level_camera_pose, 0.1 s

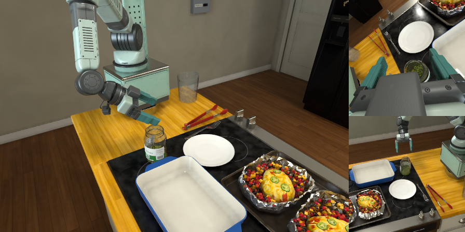R -79 394 693, 78 57 24, 15 21 -97, 94. Camera 611, -1 52 86, 100 2 0
R480599423578557524515521403094

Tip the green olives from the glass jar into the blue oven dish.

R475605421582548532527517405094
